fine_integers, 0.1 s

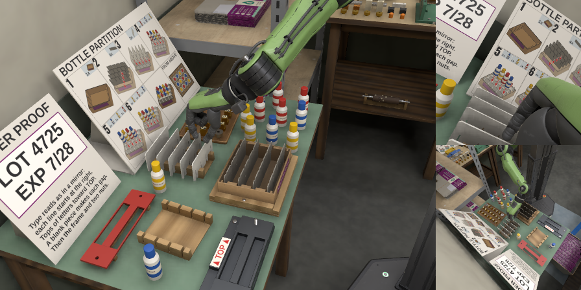R 344 -558 99, 10 -14 -99, 26 -95 16, 4, tips 15 33 124, 16 60 125, 6 44 74, -10 40 66. Base. Camera 871 25 688, -55 -56 -62, -68 73 -5
34356,-55806,9890,29602,4067,1247,396,1500,3319,12430,1581,6018,12517,623,4412,7376,-1000,3986,6592,0,0,0

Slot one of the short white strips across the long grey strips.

34413,-55749,9066,29675,4079,1167,430,1491,3323,12432,1571,6008,12516,619,4405,7378,-1002,3985,6601,3,0,-2
